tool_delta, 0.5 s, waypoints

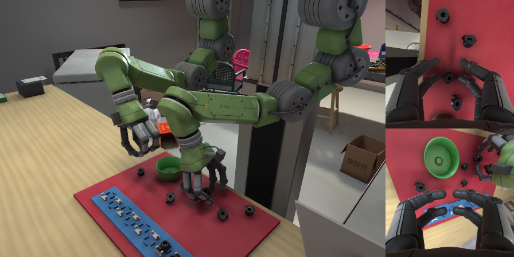R -129 398 628, 32 90 -29, 64 -43 -63, 10, tips 18 -13 130, 18 13 131, -18 13 131, -18 -13 130. L 46 474 562, 33 94 -10, -63 14 -77, 38, tips 18 27 147, 18 -27 147, -18 -27 146, -18 26 146. Base. Camera 508, 0 45 89, 100 0 0

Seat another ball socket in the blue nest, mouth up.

R499500500500500500501t500500500i500500500m500501499r500500500 L500500501500500500499t500500500i500500499m500500500r500501500 B500500500
